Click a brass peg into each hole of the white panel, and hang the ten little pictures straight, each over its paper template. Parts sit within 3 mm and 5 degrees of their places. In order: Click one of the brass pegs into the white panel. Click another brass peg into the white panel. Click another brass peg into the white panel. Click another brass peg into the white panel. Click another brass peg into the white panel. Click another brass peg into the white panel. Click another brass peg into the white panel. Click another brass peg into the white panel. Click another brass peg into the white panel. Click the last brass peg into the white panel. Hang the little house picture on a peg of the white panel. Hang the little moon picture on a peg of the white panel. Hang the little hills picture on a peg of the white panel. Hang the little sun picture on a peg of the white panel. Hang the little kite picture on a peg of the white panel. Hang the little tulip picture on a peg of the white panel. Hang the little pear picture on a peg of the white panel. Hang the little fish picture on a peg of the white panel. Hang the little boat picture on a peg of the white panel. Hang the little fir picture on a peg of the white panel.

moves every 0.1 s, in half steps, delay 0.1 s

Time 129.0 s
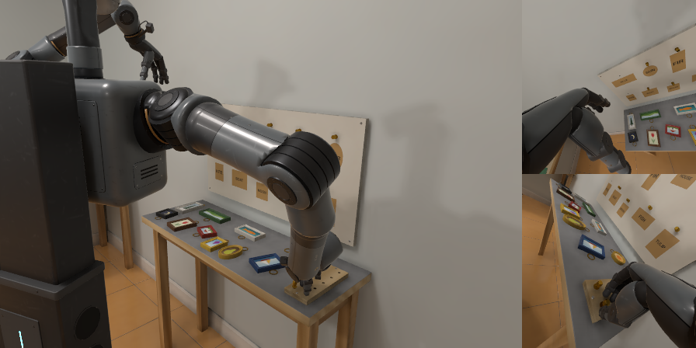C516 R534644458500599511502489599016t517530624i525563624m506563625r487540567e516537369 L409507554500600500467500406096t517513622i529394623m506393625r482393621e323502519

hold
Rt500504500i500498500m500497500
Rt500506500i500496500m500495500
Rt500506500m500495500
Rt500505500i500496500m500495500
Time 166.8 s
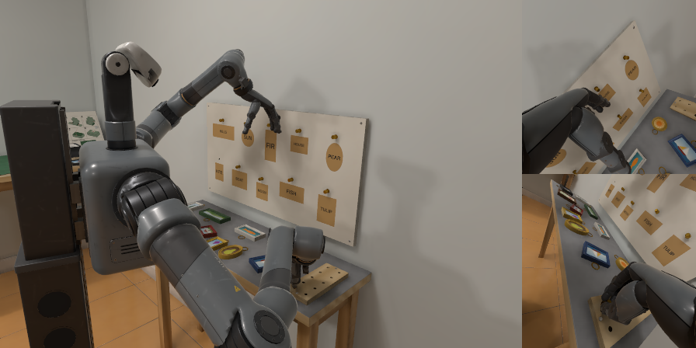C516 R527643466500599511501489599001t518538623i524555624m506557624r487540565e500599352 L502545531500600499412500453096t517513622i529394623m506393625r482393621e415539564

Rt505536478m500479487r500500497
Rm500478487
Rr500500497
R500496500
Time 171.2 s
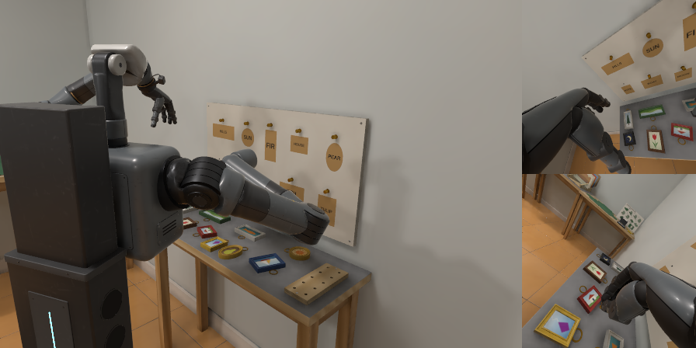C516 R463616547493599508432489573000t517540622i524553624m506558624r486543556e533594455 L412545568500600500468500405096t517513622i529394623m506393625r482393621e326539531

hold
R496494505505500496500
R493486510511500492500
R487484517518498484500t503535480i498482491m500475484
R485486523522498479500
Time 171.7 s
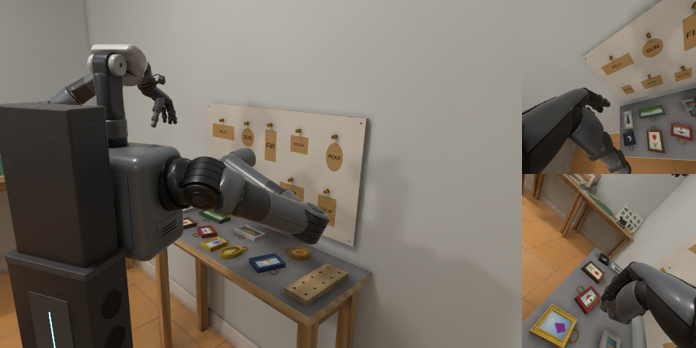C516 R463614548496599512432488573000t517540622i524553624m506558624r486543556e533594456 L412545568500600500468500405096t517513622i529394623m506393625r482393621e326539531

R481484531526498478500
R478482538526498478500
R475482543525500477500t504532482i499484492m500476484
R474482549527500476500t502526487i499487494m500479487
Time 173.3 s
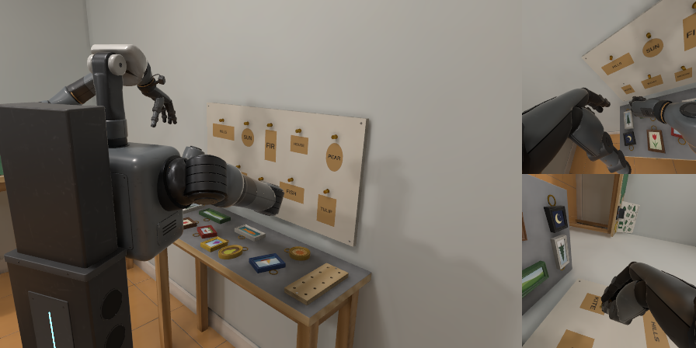C516 R444598599553545572422492562000t516539622i524552623m506558624r486543556e506591495 L412545568500600500468500405096t517513622i529394623m506393625r482393621e326539531

R493492562524502475500
R498494558524502475500
R504496554522502476500
R508496549521502477500m500475483e473486517
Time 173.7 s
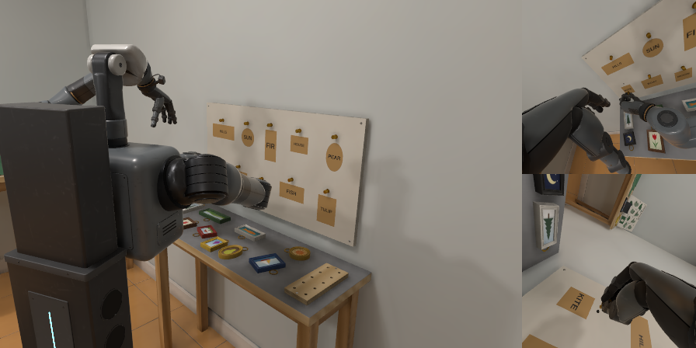C516 R442595613561519577422496562000t516539622i524552623m506558624r486543556e497590501 L412545568500600500468500405096t517513622i529394623m506393625r482393621e326539531

R513498542516502481500
R518498534511500487500t505534482i499486493m500476484
R513500518t504527487i499490496m500479487
Rt504525489i499491497m500480488
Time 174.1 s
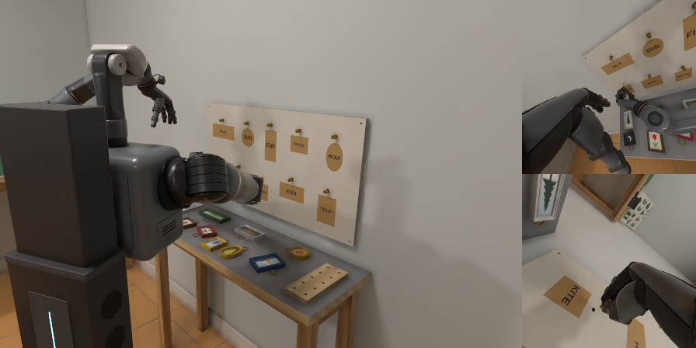C516 R444594622563501578422500563000t516539622i524552623m506558624r486543556e492587504 L412545568500600500468500405096t517513622i529394623m506393625r482393621e326539531

Ri499491496
Ri499490495
R501500502
R509506509500500503500
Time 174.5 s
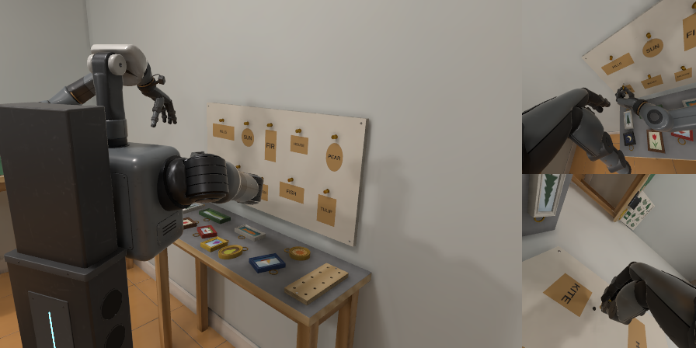C516 R445594623563500578422500563000t517538623i524552624m506557624r486543556e492587504 L412545568500600500468500405096t517513622i529394623m506393625r482393621e326539531

R515508517498502504500
R520506520
R517502517
R511500509
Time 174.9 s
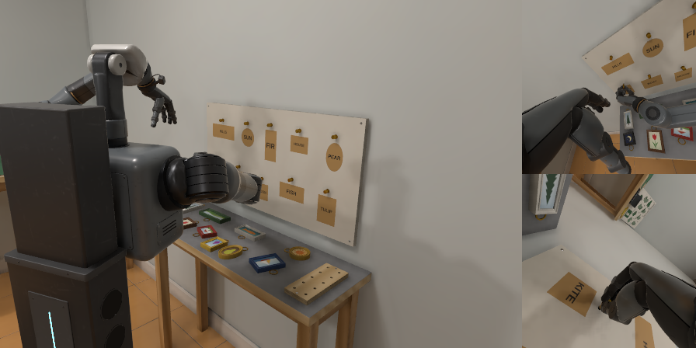C516 R448595626564502577423499564000t517539623i524552624m506557624r486543556e491587504 L412545568500600500468500405096t517513622i529394623m506393625r482393621e326539531

Rt503528487i499490496m500480488
Rt504532484i499487495m500478486
Rt505535480i499485493m500476484
R506502505t505537479i499484492m500475483
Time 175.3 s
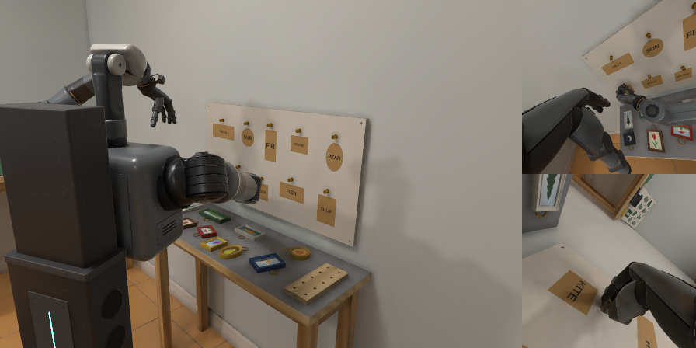C516 R449595627563502577423499563000t517539622i524552624m506557624r486543556e491587504 L412545568501600500468500405096t517513622i529394623m506393625r482393621e326539531

R512502506
R519504509
R519504509500500500500
hold
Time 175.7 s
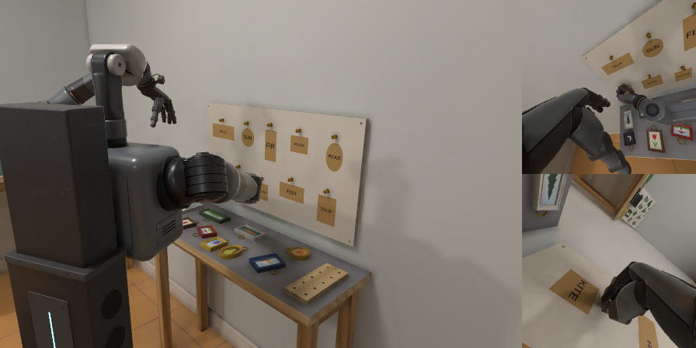C516 R450595627563502578422499563000t516539622i524551623m506557624r486543556e491587504 L412545568501600500468500405096t517513622i529394623m506393625r482393621e326539531

hold
R513502508
R520500510
R536502518
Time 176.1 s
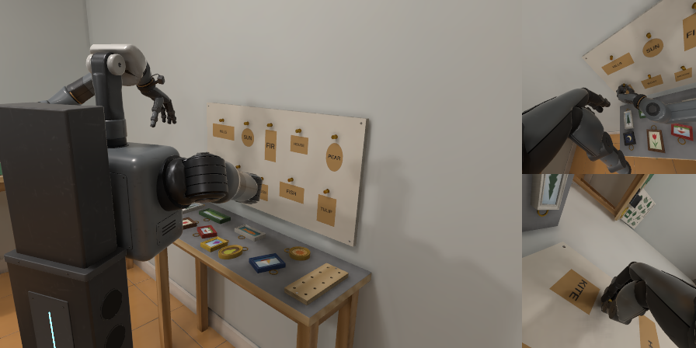C516 R450595627563502578422499563000t517539622i524551623m506557623r486543556e492587504 L412545567501600500468500405096t517513622i529394623m506393625r482393621e326539531

R549504526
R549504526t507538477i499482490m500480489 L505502504
L508502504
R544502520
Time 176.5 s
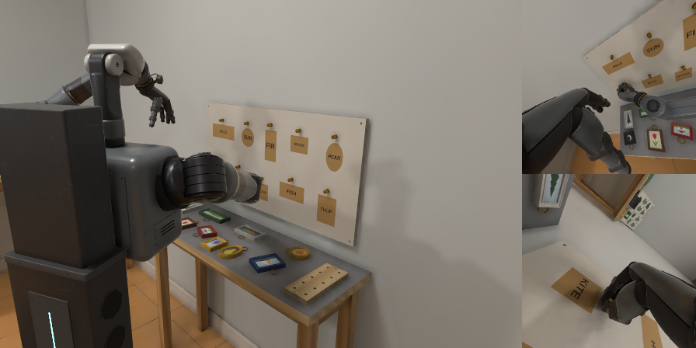C516 R451595629561502579421499561000t517541622i524549622m506559623r486543556e492587504 L411544567501600500468500405096t517513622i529394623m506393625r482393621e326539531

L510504507
R536502518t505527486i499490495m500482492
R519500509500504500500t502510497i500497499m500493498
R503500500500502500500t501499500i500501500m500499500
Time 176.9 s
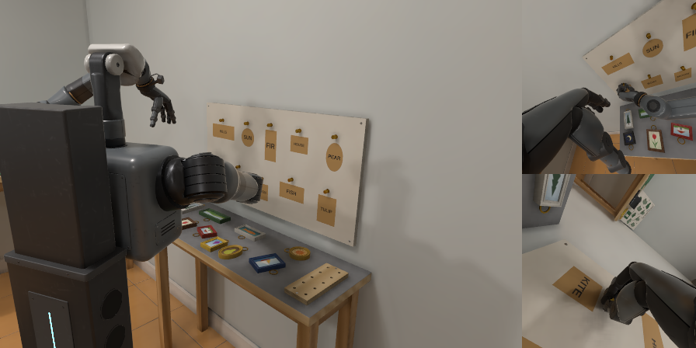C516 R452595628561501579421499561000t515542621i524547621m506561624r486543556e493587504 L411544567501600500468500405096t517513622i529394623m506393625r482393621e326539531

R501498502t501499500m500500499 L505502504
R501498502498500501500t502499499i500502499m500500499 L500500500
R501498502t502499499i500503500m500501499 L496498498
R498498501t502494501i501510502m500504500r500499502 L497500500
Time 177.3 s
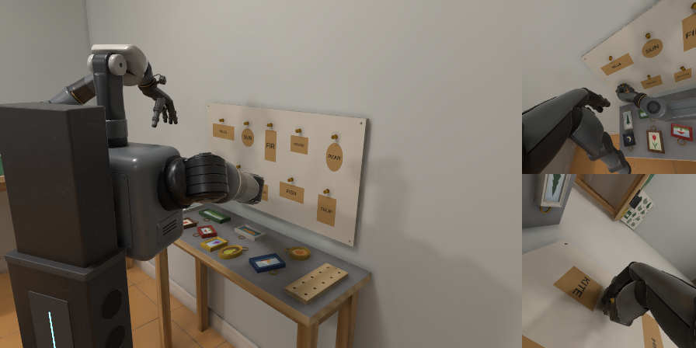C516 R452596628561502579421499561001t514539621i524548621m506564624r486543556e493587504 L413545568500600500468500405096t517513622i529394623m506393625r482393621e326539532

Rt502487502i502521503m500510500r500499505 L498500501
R493498498t502487502i502526504m500512500r500499505
R482498486t501486502i502525502m500507500r500499505
R473502473t500493501i501508501m500499500r500499505e506500498 L499500498
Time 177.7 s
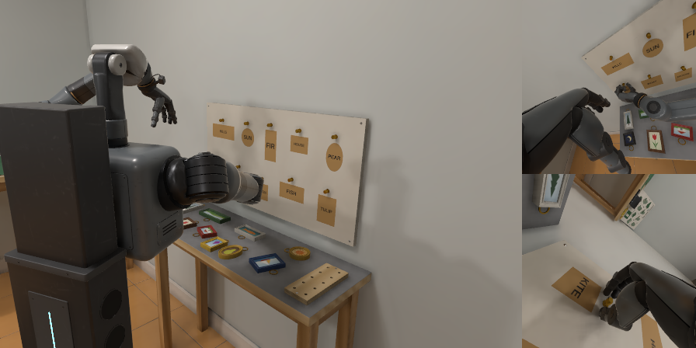C516 R451595628562502579421499562029t517527623i526570624m506575624r487542561e492587504 L412545568501600500468500405096t517513622i529394623m506393625r482393621e326539531

R468504459496500508500t500493500i500503500m500502500r500499504
R469504451491500514500t500490500i500504500m500508500r500499503 L502500499
R476508450484502522500t500485500i501511500m500514500 L504500499
R485512452480502527500t500483500i501515500m500516500
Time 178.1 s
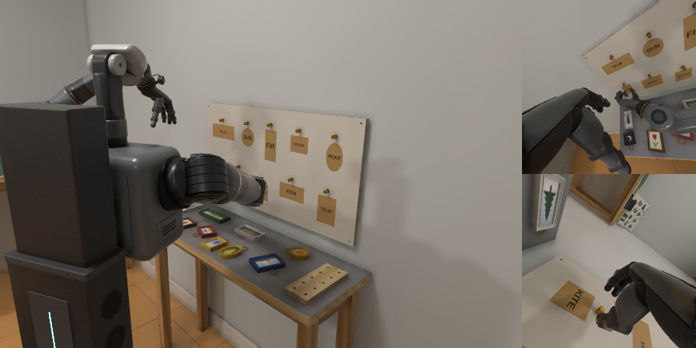C516 R444596619561510579421496561047t517516623i526579624m506580624r487540566e494589502 L412545568501600500468500405096t517513622i529394623m506393625r482393621e326539531

R490516453480502530500t500482500i502516500m500517500r500500501
R495518452480502530500t500484500i501515501m500516500
R499520451478504528500t500489500m500509500
R501526450478506528500
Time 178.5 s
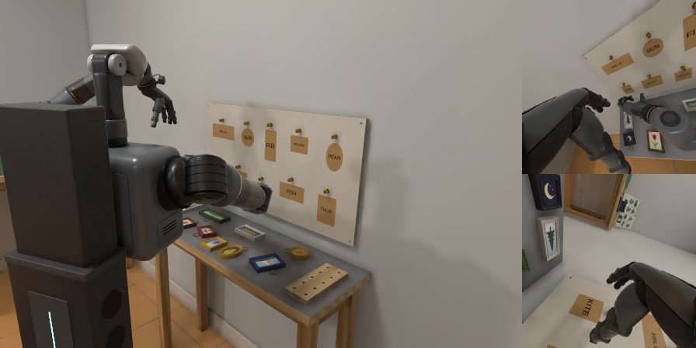C516 R442601608557536574424489564090t516494624i529601625m506601625r487540567e498593499 L412545568501600500468500405096t517513622i529394623m506393625r482393621e326539531

R502530449478506528500e521520477
R506530446478506528500
R508532447478506528500i500502499
R511534447477506526500
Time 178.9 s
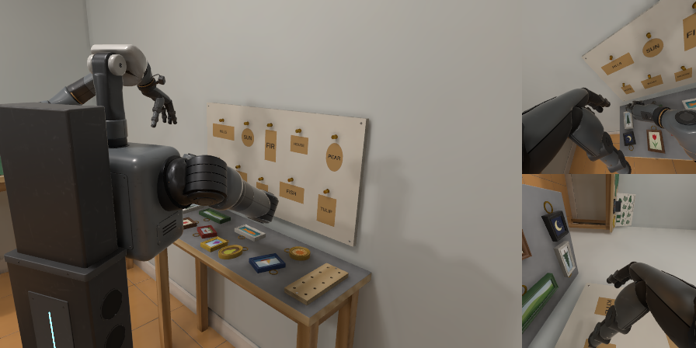C516 R442608596549559564429484569093t517492623i528600626m506602625r487540567e503598493 L412545568501600500468500405096t517513622i529394623m506393625r482393621e326539531

R511538447477508526500
R512540449477508526500
R513540451477508526500
R515540452476508525500
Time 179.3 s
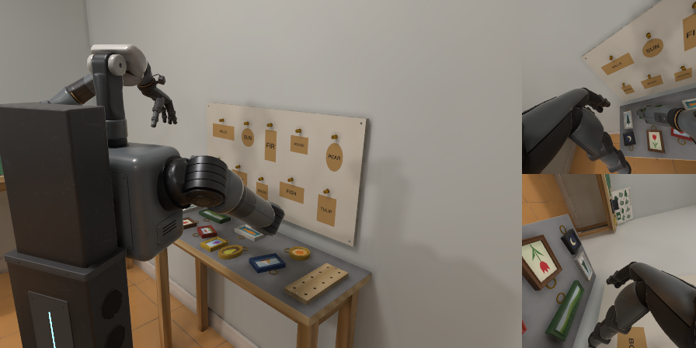C516 R444616585540576552436483575092t517492623i528598626m506602625r487540567e507604486 L412545568501600500468500405096t517513622i529394623m506393625r482393621e326539531

R517542455476510525500
R515544457476510525500
R515544459475510523500e515514469
R514542465475510523500
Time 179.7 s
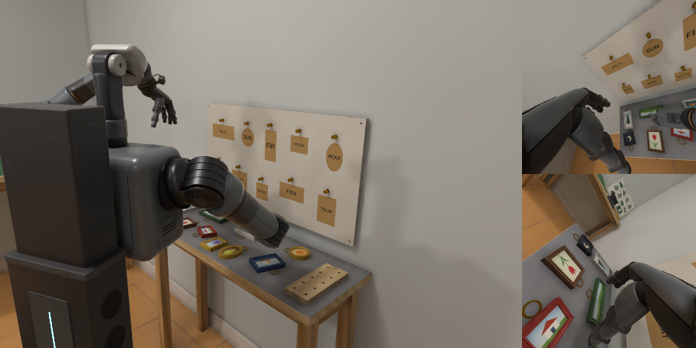C516 R447626575526590535444485582092t517492623i528597626m506602625r487540567e510609478 L412545568501600500468500405096t517513622i529394623m506393625r482393621e326539531

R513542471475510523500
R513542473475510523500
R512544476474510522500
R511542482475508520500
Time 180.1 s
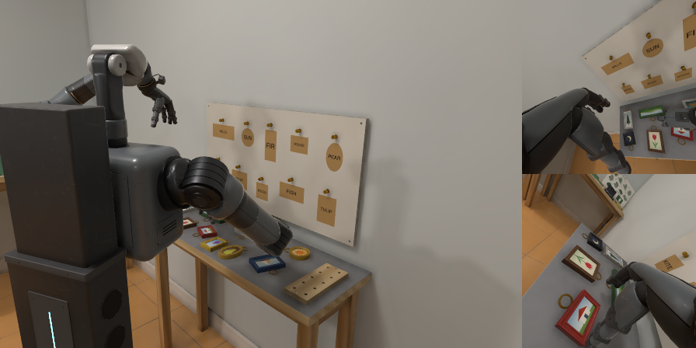C516 R450637566509599513454493588092t517492623i528597626m506602625r487540567e512612472 L412545568501600500468500405096t517513622i529394623m506393625r482393621e326539531

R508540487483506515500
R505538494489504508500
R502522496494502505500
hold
